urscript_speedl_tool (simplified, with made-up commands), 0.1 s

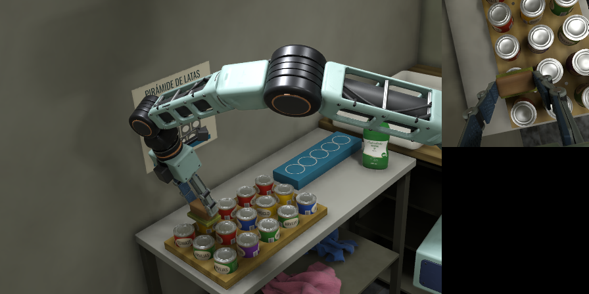R -114 694 1043, 25 94 24, 69 0 -72, 63. Camera 795, -4 47 88, 100 9 0

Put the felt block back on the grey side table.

speedl(in_tool([0.042, -0.017, -0.065, 0.09, 0.01, -0.25]), a=5)
rq_move(162)
